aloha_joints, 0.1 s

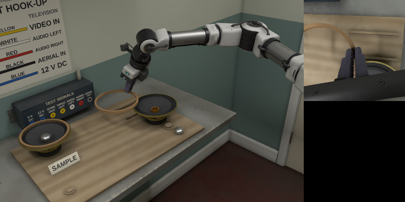R joints 18 99 -90 87 -101 73 48, 839 288 133, 41 17 -90, 41 -91 2, 5. Torso joints 626. Base. Camera -94 767 667, 74 -46 -49, -55 -84 -4
[0.307, 1.724, -1.562, 1.518, -1.762, 1.282, 0.835, 0.05, 0.626, 0.000, 0.000, 0.000]

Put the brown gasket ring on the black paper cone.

[0.443, 1.746, -1.537, 1.677, -1.744, 1.309, 0.902, 0.06, 0.626, 0.000, 0.000, 0.000]
